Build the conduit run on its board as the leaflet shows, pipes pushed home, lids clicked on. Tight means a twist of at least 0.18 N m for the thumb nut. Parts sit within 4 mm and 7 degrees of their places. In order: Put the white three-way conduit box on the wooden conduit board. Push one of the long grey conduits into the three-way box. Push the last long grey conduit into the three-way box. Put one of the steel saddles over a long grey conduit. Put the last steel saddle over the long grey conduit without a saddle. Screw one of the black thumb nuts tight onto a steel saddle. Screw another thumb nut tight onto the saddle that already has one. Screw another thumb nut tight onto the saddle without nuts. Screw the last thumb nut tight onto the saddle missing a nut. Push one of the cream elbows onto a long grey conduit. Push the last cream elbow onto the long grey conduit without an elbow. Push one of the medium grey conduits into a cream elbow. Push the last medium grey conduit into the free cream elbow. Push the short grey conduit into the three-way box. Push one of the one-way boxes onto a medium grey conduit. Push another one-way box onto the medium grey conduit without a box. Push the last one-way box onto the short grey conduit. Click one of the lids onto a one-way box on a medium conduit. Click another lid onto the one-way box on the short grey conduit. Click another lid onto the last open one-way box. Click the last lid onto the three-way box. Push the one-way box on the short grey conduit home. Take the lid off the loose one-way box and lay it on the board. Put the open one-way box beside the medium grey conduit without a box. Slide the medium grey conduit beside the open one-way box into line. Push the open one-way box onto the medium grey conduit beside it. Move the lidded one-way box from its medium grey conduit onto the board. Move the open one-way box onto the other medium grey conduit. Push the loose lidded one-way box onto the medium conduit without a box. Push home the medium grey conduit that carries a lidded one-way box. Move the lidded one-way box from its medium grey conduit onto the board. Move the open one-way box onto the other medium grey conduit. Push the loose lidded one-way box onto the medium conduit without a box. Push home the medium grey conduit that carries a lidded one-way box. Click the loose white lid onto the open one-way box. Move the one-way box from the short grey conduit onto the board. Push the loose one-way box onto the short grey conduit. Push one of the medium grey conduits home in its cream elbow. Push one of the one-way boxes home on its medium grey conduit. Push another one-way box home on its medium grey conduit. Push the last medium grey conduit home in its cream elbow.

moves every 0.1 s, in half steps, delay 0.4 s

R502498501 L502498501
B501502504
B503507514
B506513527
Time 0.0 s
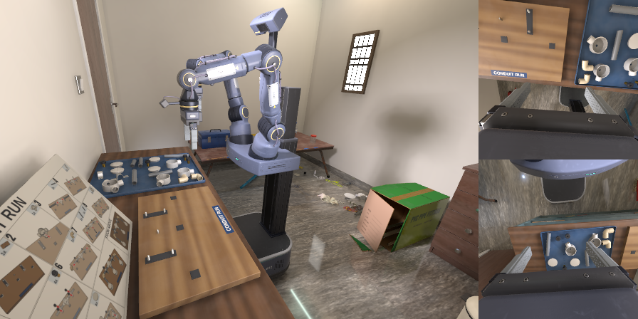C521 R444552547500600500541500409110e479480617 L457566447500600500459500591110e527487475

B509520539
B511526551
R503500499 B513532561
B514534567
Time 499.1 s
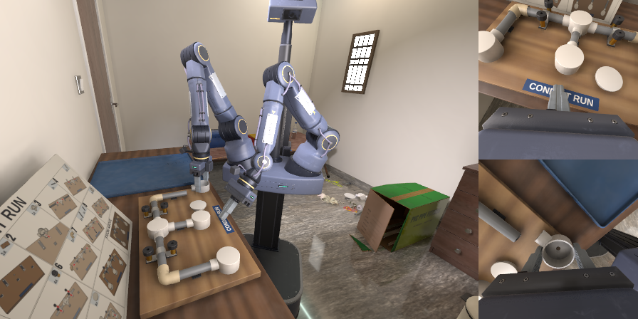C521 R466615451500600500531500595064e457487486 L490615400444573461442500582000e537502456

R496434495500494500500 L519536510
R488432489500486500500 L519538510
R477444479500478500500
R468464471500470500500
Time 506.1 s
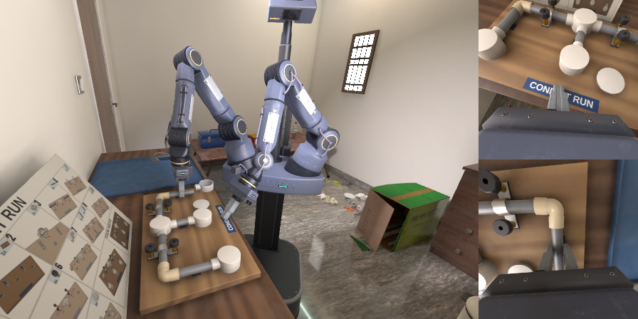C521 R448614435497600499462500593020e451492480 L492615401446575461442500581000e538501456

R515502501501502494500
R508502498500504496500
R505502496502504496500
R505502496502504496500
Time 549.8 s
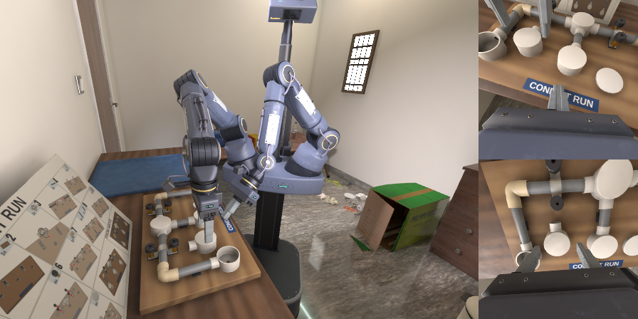C521 R481604370500600500463500593073e462513438 L492615401443572461443499582000e537502456

R504538497
R504542497
R503536499
R502526501
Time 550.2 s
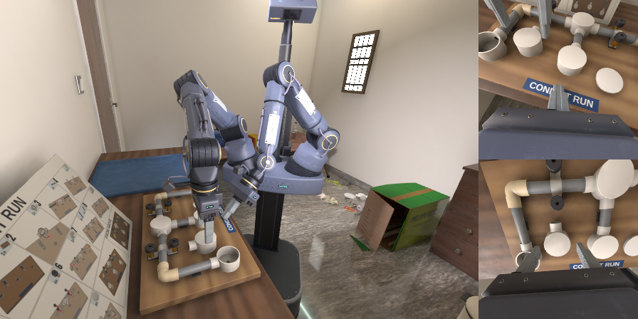C521 R482607370500600500463499593073e462514438 L492615401443572461443499582000e537502456

R500514500
R501506498
hold
R502502501
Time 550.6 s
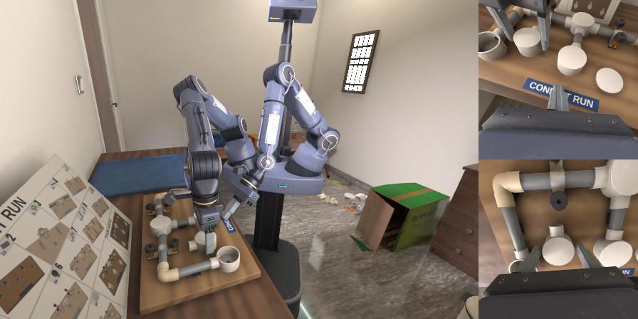C521 R482614370500600501463499593073e462518435 L492615401443572461443499582000e537502456

R502500501498500499460
R502500501498500499460
R502498501500500500460
hold
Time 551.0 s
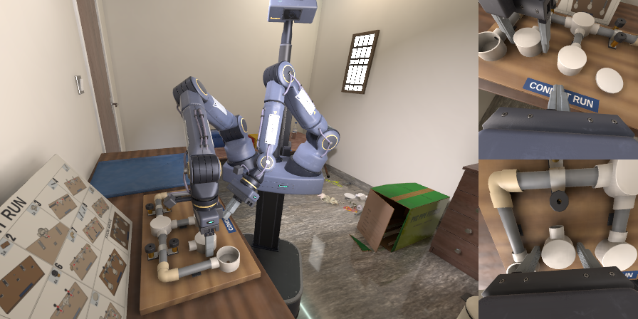C521 R482615370500600500463500593073e462518435 L492615401443572461443499582000e537502456

R503500499499500502460
R502500501499500502460
R502500501500500500490
R502500501500500500490
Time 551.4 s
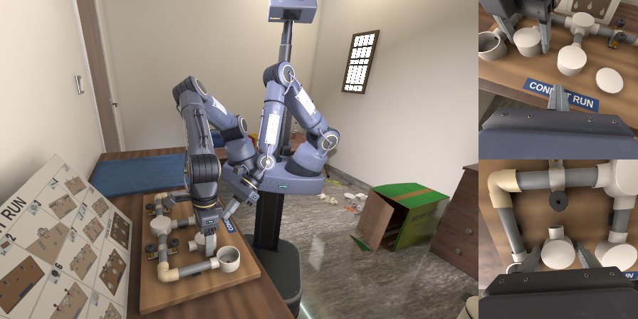C521 R482615370500600500463500593060e461518435 L492615401443572461443499582000e537502456

R502500501500500500490
hold
hold
hold
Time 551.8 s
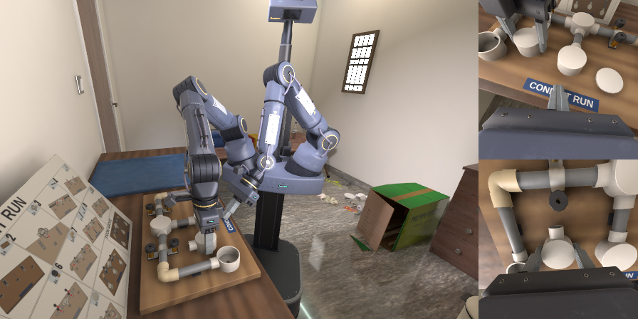C521 R482615370500600499463500593059e461518435 L492615401443572461443499582000e537502456

hold
R503476499
R501450503
R500436513
R495438529
R487448557
R479460584
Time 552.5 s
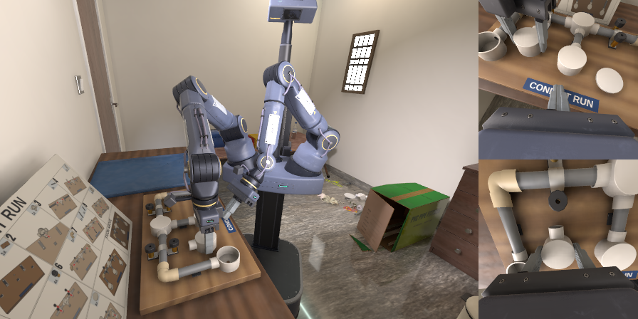C521 R482612370500600500463500593059e462516437 L492615401443572461443499582000e537502456

R473474597
R471486600
R468494601
R467498603
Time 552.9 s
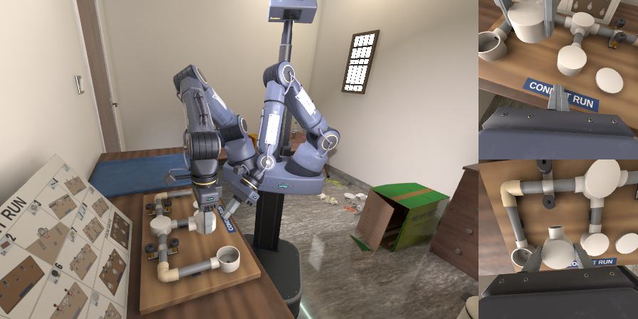C521 R480600379500600499463501593059e458504449 L492615401443572461443499582000e537502456

R473502604
R482506604
R490510606
R495512606
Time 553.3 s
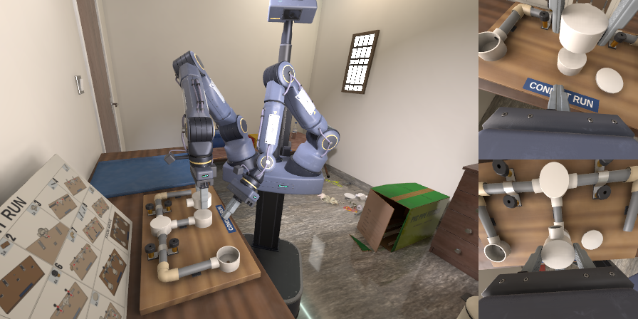C521 R473597402500600499463501593059e455494467 L492615401443572461443499582000e537502456

R497514603
R498516592
R499528570
R499540540
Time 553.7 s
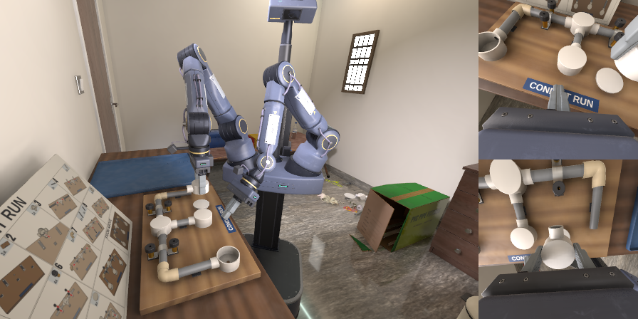C521 R470599425500600499463501593059e457487484 L492615401443572461443499582000e537502456

R500538521
R502524508
R502512501
R500506500
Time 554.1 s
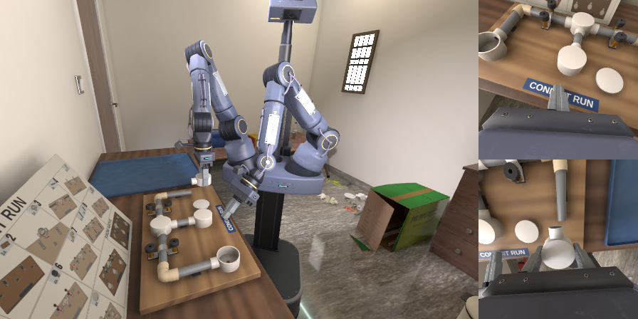C521 R469605443500600499463501593059e459485491 L492615401443572461443499582000e537502456

hold
hold
hold
hold
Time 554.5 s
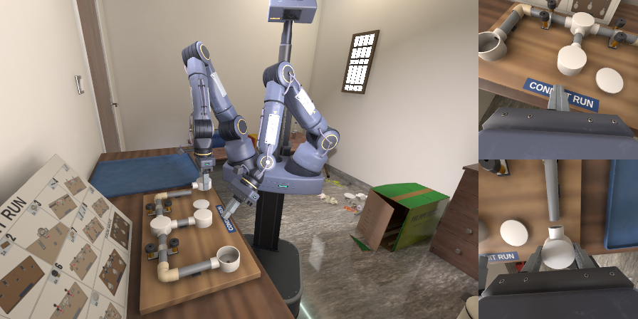C521 R469609444500600500463500593059e457486488 L492615401443572461443499582000e537502456

hold
R504500497
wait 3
R505518496
R504534493
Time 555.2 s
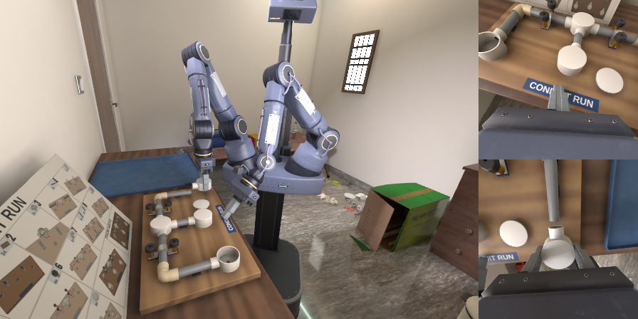C521 R469609444500600499463500593059e457487488 L492615401443572461443499582000e537502456

R498530492
R489514492
R485504494
R486500492
R489498492
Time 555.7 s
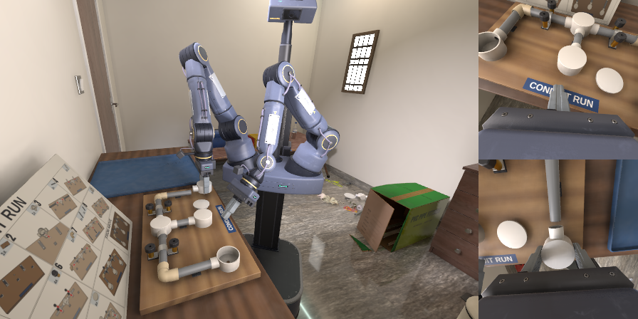C521 R469613443500600500463500593059e455489482 L492615401443572461443499582000e537502456

R493500496
R495500497
hold
hold
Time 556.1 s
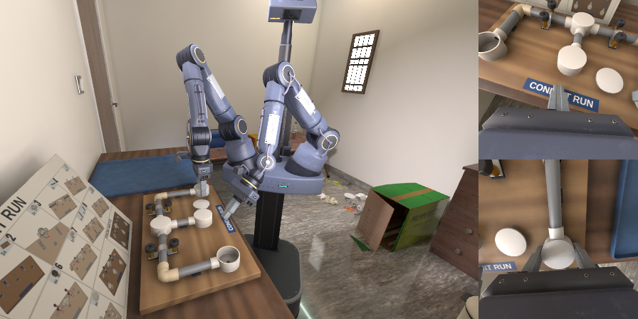C521 R466615442500600500463500593059e453490482 L492615401443572461443499582000e537502456

hold
R502498501
R501498503500502500500
R499500502
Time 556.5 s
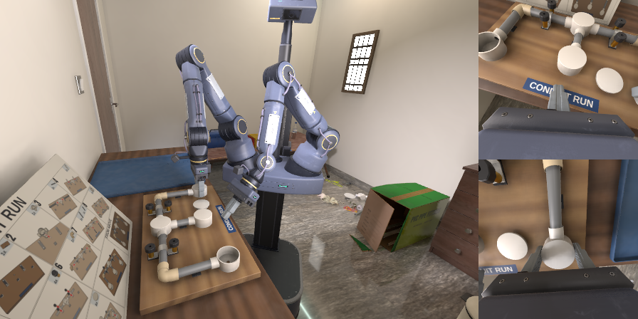C521 R465615442500600499463500593059e453490482 L492615401443572461443499582000e537502456

R499500502
hold
hold
hold
R503500499500500500510
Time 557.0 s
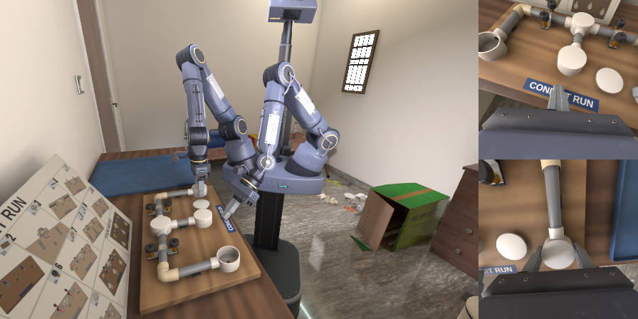C521 R465615442500600499464501593059e453490482 L492615401443572461443499582000e537502456

R503500499500500500508
hold
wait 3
R501484498
R501458498
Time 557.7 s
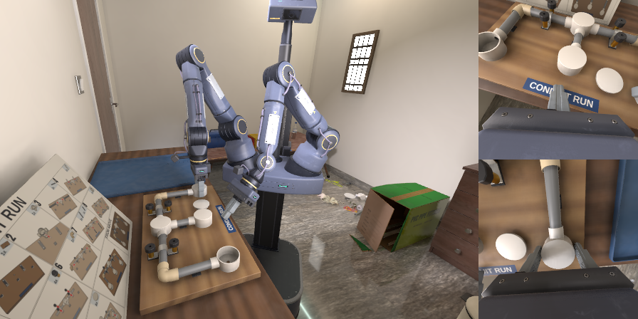C521 R465615442500600499464501593067e453490482 L492615401443572461443499582000e537502456

R491438495
R474426488502500501500
R452428479
R432444470
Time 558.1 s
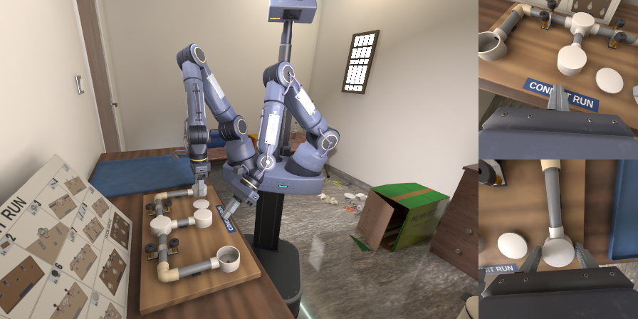C521 R465611442500600499464501593067e455488486 L492615401443572461443499582000e537502456

R430468469500500500466
R442492473
R464516483
R482538490
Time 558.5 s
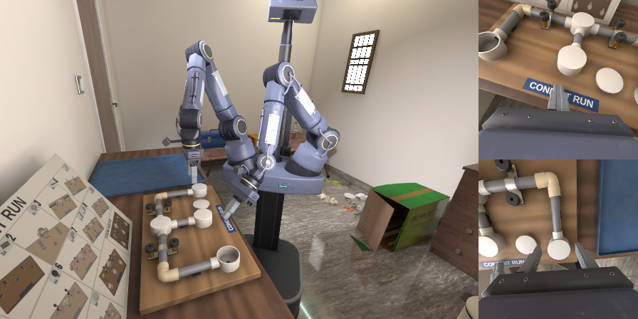C521 R455596438500600500464500593067e459485495 L492615401443572461443499582000e537502456

R495544497
R500534500
R502518501
R503508499
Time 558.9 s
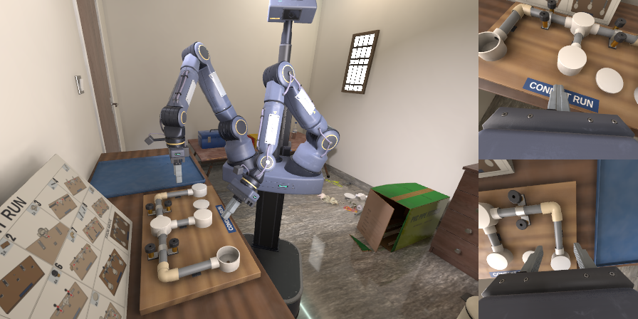C521 R445600434500600500464500593040e455487491 L492615401443572461443499582000e537502456

hold
R501502498
hold
hold
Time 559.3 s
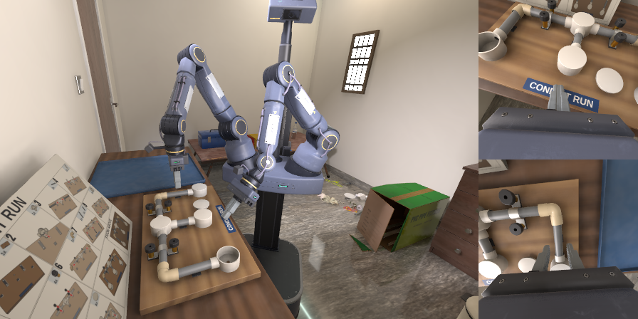C521 R445604434500600500464500593033e453489488 L492615401443572461443499582000e537502456

hold
R502518501
R500538500502502501500
R500542500
R501536498500502500500
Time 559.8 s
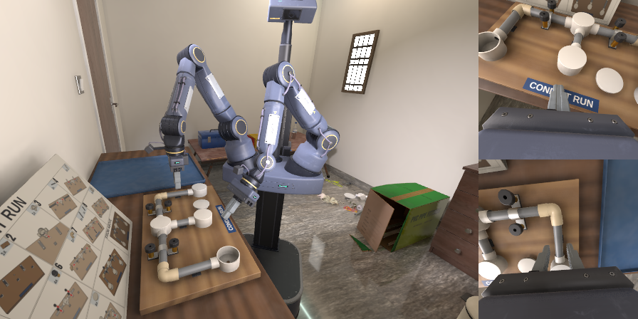C521 R445604434500600500464500593033e453489488 L492615401443572461443499582000e537502456

R503524499
R502514501
R502508501
hold
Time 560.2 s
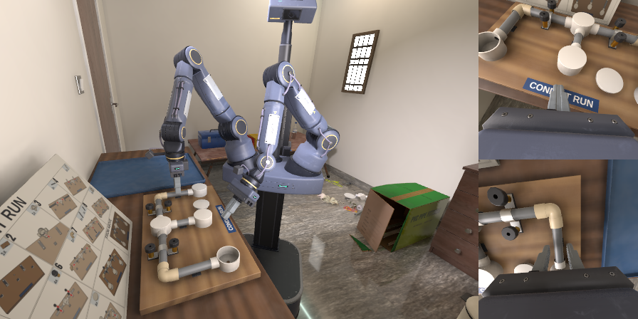C521 R445612434500600500465500594033e449492483 L492615401443572461443499582000e537502456

hold
R501500498500500500467
hold
hold
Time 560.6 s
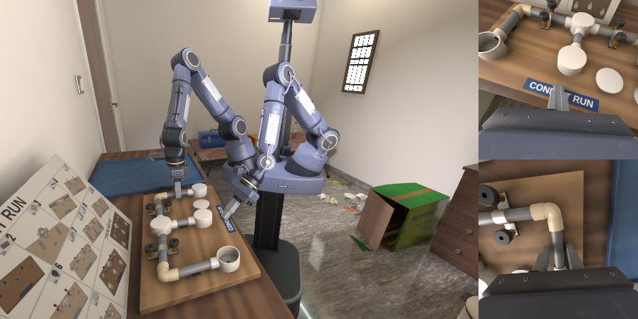C521 R445614435500600500465500594033e448493481 L492615401443572461443499582000e537502456

R503498499
hold
hold
hold
hold
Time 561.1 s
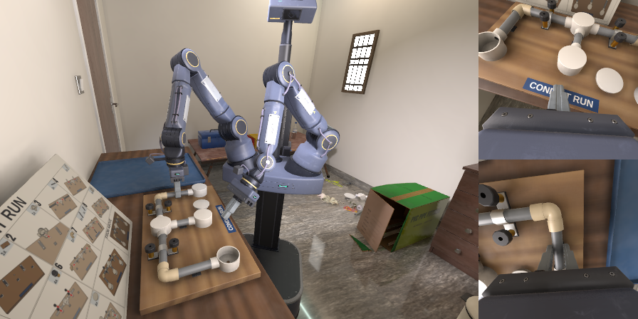C521 R445615435500600500465500594019e448494481 L492615401443572461443499582000e537502456

R503498499
R504498500
R506498501
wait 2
R504498502500500500510
R504498502500500500507
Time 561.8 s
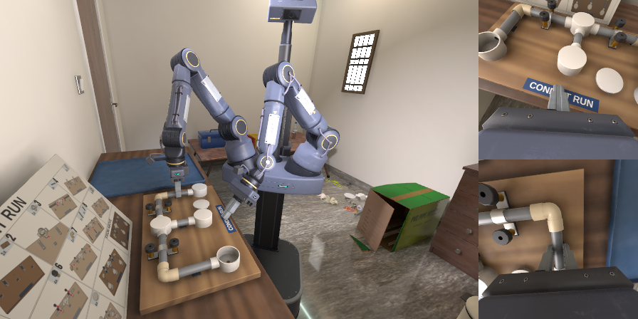C521 R445614435500600500465500594019e448493481 L492615401443572461443499582000e537502456

hold
hold
R501496498
R501474498
R504448500500500500540
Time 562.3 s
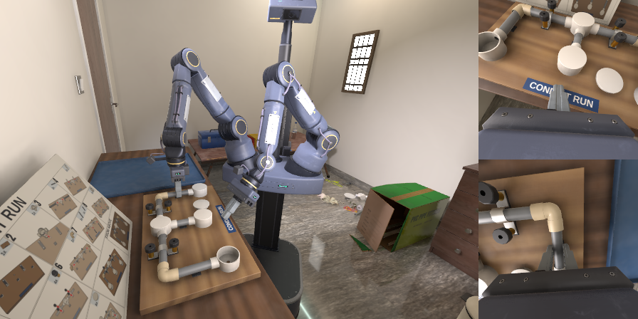C521 R445614435500600500465500594023e448493481 L492615401443572461443499582000e537502456

R521432507500500500540
R540426515500498500540
R559438525500498500540
R572456530500498500540
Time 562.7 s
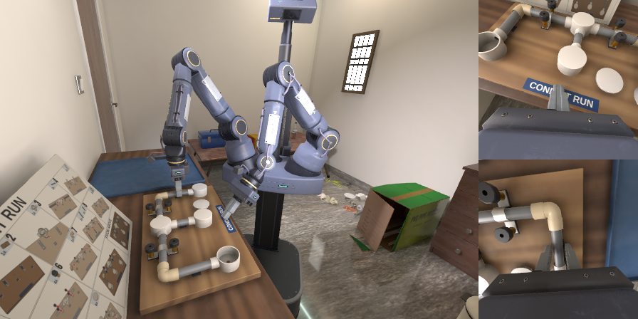C521 R445610435500600500465500594026e451491485 L492615401443572461443499582000e537502456

R565482526502498501528
R547506519
R527530510
R512546504
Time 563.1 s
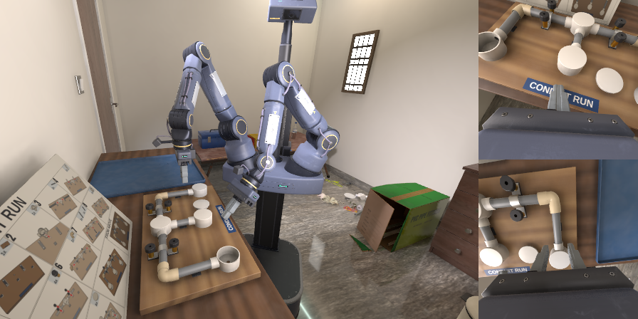C521 R455596439500600500464500593052e461484497 L492615401443572461443499582000e537502456

R504540500
R504522497
R503510499
R502506501
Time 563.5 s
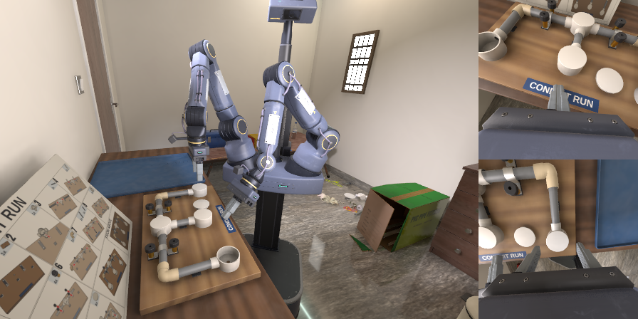C521 R464601443499600500464499593073e460484495 L492615401443572461443499582000e537502456

hold
R501502498
hold
hold
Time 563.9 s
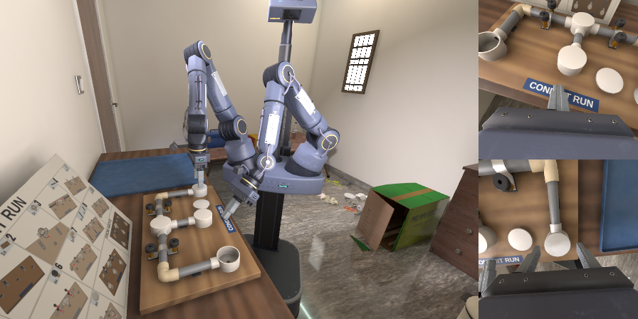C521 R464604443500600500464499593073e458485492 L492615401443572461443499582000e537502456

hold
R505518498
R508536498498498499500
R506542497
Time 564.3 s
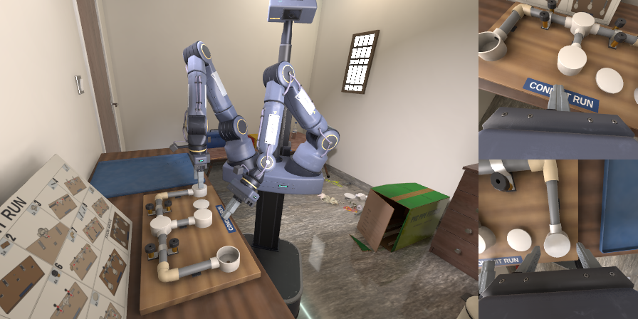C521 R464604443500600500464499593073e458486491 L492615401443572461443499582000e537502456

R504536497500500500500
R503524499
R500514500
R500508500
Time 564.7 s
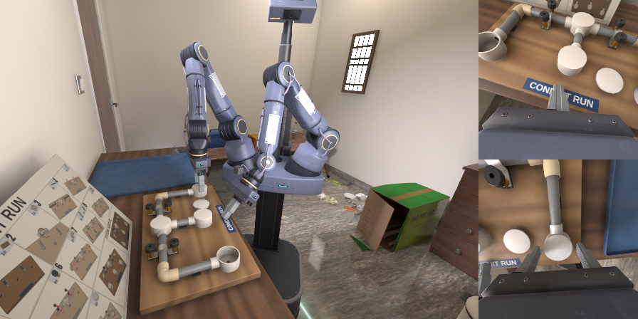C521 R465611442500600500463500593073e455488486 L492615401443572461443499582000e537502456

hold
R503500499
R503500499500500500460
R503500499500500500460
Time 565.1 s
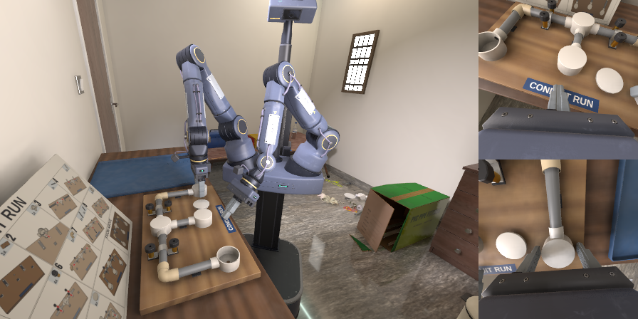C521 R465615442500600500463500593073e453490482 L492615401443572461443499582000e537502456

R501500498500500500460
R501500498500500500460
R501500498500500500490
R503500499500500500490
R503500499500500500490
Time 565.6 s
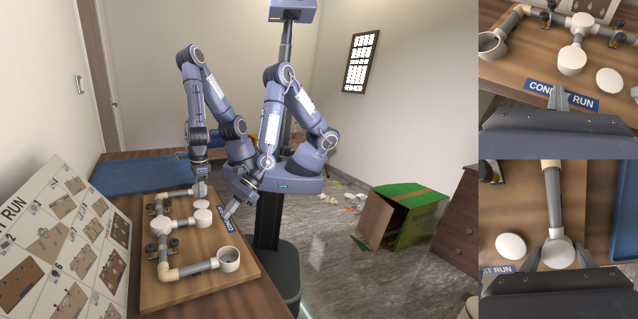C521 R465615442500600500463500593060e453490482 L492615401443572461443499582000e537502456

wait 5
R504498500
hold
hold
R503500499
hold
hold
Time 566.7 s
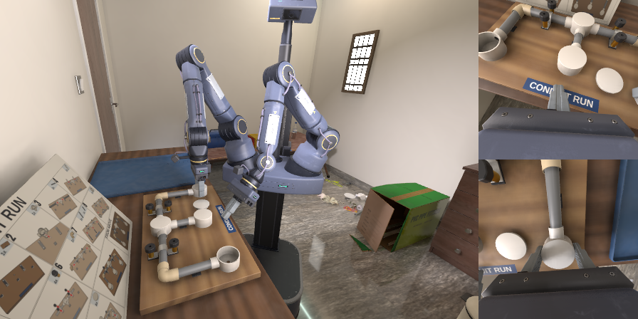C521 R465615442500600500463500593059e453490482 L492615401443572461443499582000e537502456

R517498507
R530496512
R527482510
R515466501
R507452488
R505446466
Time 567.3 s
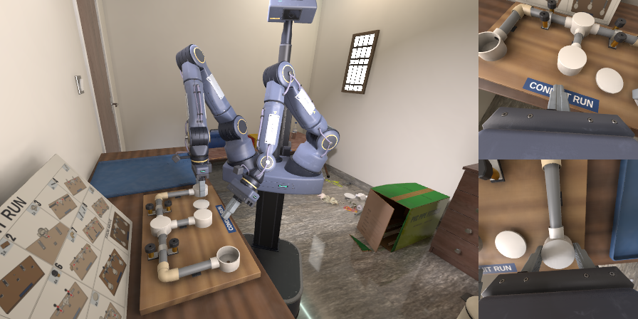C521 R468614444500600500463500593059e454489482 L492615401443572461443499582000e537502456

R503454436
R501466410
R502474396
R503476394e480528437
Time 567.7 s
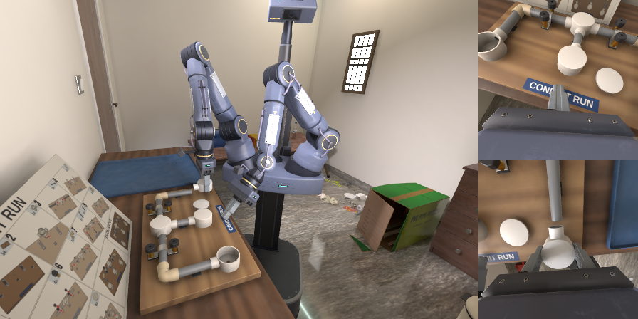C521 R470607442500600500463500593059e458486489 L492615401443572461443499582000e537502456

R511480392
R518486391
R527494396
R533500397
